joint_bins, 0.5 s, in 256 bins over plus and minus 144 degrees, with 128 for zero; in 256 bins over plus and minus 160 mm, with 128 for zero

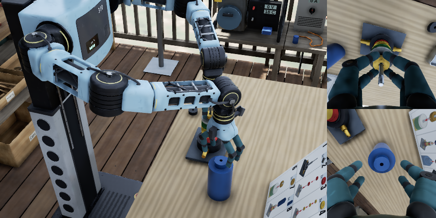R joints 88 26 -100 64 93 -79 63, 583 -173 182, 0 0 -100, 90 -44 0, 73, tips 18 -45 131, 19 45 131, -19 45 131, -19 -45 131. L joints 83 14 -98 77 86 -79 -13, 502 23 159, 0 0 -100, -23 97 0, 4, tips 19 10 130, 19 -11 130, -19 -12 130, -19 11 130. Torso joints 765. Base. Camera 739 -1009 1017, -29 73 -62, 94 34 -4

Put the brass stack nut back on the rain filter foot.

128 128 128 128 128 128 128 167 128 128 128 128 128 128 128 128 128 128 128 128 129 128 126 128 129 129 72 0 128 128 128 128 128 128 128 128 128 128 128 128 127 128 128 128
